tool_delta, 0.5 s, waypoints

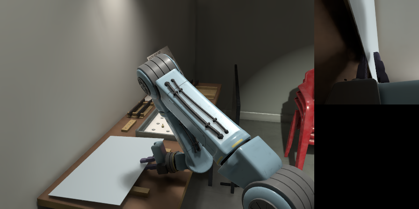R -58 553 863, -90 30 32, -29 -95 9, 16. Base. Camera 583, -1 35 94, 100 3 0

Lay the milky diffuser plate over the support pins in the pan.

R500516497482500500500 B500500500
